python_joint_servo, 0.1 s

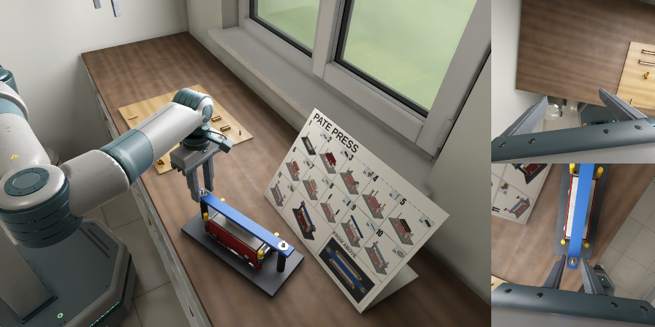R joints 81 106 -82 116 -88 88 -80, 327 -630 123, 0 0 -100, -100 -2 0, 38. L joints 109 37 -94 81 104 -100 45, 676 256 292, 0 0 -100, 0 -100 0, 128. Torso joints 660. Base. Camera -72 -1119 795, 56 48 -68, 65 -76 0
right.servo_j([1.416, 1.847, -1.436, 2.031, -1.538, 1.533, -1.403])
right.gripper.move(0.038)
left.servo_j([1.894, 0.638, -1.636, 1.409, 1.807, -1.738, 0.783])
left.gripper.move(0.128)
torso.move(0.660)
base.move(0.000, 0.000, 0.000)

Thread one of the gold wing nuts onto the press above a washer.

right.servo_j([1.425, 1.846, -1.404, 2.031, -1.522, 1.570, -1.401])
